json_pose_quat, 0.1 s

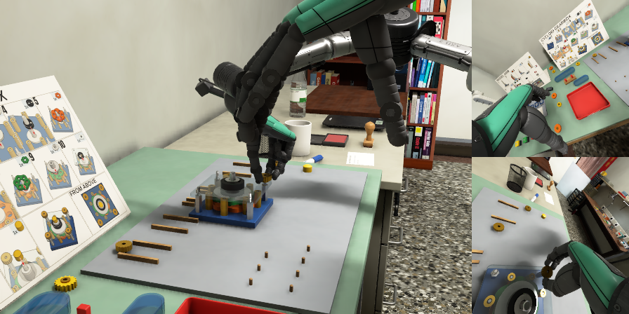R 561 -265 78, 1 0 -100, -55 -83 -1, 22, tips 12 27 124, 24 65 125, 6 64 125, -9 40 57, -21 41 52. L 423 293 307, 0 0 -100, -100 0 0, 96, tips 15 12 123, 21 -106 124, 4 -106 125, -13 -107 122, -28 -104 102. Base. Camera 401 732 408, 21 -94 -28, -98 -22 1
{"right": {"position": [0.561, -0.265, 0.078], "rotation": [0.002, -0.958, 0.288, -0.005], "gripper": 0.022, "thumb": [0.012, 0.027, 0.124], "index": [0.024, 0.065, 0.125], "middle": [0.006, 0.064, 0.125], "ring": [-0.009, 0.040, 0.057], "little": [-0.021, 0.041, 0.052]}, "left": {"position": [0.423, 0.293, 0.307], "rotation": [0.000, -0.707, 0.707, 0.000], "gripper": 0.096, "thumb": [0.015, 0.012, 0.123], "index": [0.021, -0.106, 0.124], "middle": [0.004, -0.106, 0.125], "ring": [-0.013, -0.107, 0.122], "little": [-0.028, -0.104, 0.102]}, "base": [0.000, 0.000, 0.000]}

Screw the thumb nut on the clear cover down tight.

{"right": {"position": [0.561, -0.266, 0.077], "rotation": [0.000, -0.977, 0.212, -0.001], "gripper": 0.025, "thumb": [0.014, 0.026, 0.124], "index": [0.024, 0.068, 0.125], "middle": [0.006, 0.066, 0.125]}, "left": {"position": [0.423, 0.292, 0.307]}}
